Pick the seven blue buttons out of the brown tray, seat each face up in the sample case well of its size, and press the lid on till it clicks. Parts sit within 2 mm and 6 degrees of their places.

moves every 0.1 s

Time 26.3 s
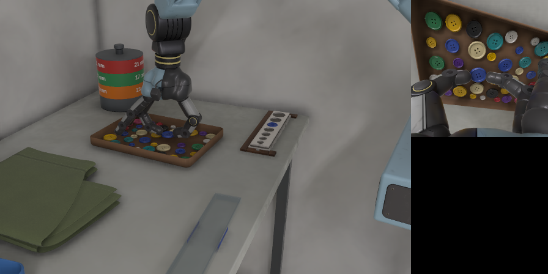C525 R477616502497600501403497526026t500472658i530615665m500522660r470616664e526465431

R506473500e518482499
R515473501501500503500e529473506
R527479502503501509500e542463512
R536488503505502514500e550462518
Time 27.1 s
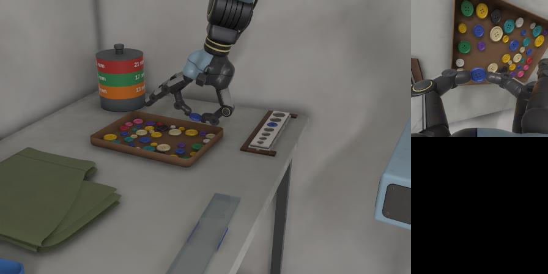C525 R495604503473596511408471526026t500472658i530615665m500521660r470616664e555443441

R519498503503501506500e523490513
R515500502502501504500e518493512
R515500502502501504500e518494512
R516499503502501504500e518494513
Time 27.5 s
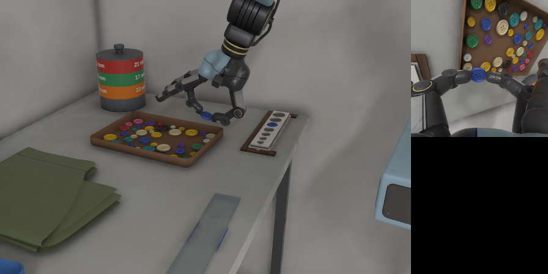C525 R501604504467593515411464527026t500472658i530615665m500521660r470616664e563440447

R516499503502501504500e517495510
R516500502501501503500e513496507
R527499506501502501500e512495500
R544499510501503498500
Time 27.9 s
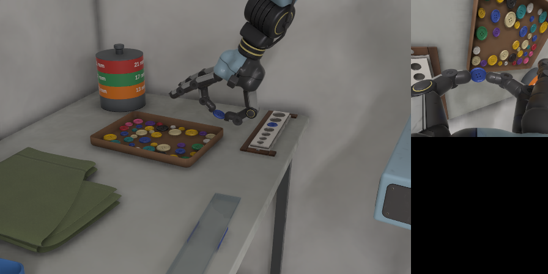C525 R509603506464591518413460527026t500472658i530615665m500521660r470616664e569438449

R554500516501504496500
R556501522500504495500
R552504528500505494500
R548505533500505493500
